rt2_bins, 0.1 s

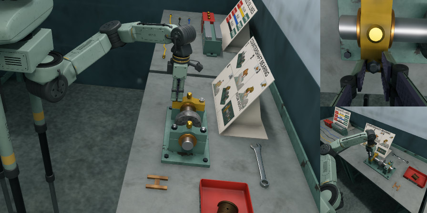R 699 105 985, 0 0 -100, 4 -100 0, 23. Base. Camera 683 -1016 1651, -3 84 -55, 99 8 6

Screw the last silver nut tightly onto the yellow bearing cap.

0 128 128 128 128 128 169 183 128 128 128
